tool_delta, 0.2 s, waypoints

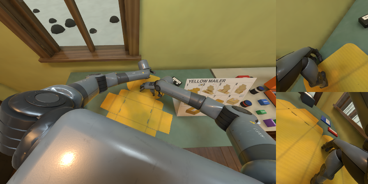R 81 680 391, -1 100 3, -91 -2 42, 96, tips 17 -11 122, 29 106 123, 6 108 124, -18 107 121. L 87 680 573, -3 100 -8, -36 -8 -93, 18, tips 17 -23 107, 26 -71 108, 6 -43 75, -13 -40 67. Base. Head 21 60. Camera 696, 0 87 50, 100 0 0

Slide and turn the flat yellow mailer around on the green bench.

R502487523508503501491t502504501i500500499m500468502r500500500 L495511512500500500501t500503500i500504500m500499501r500500501 B500500500
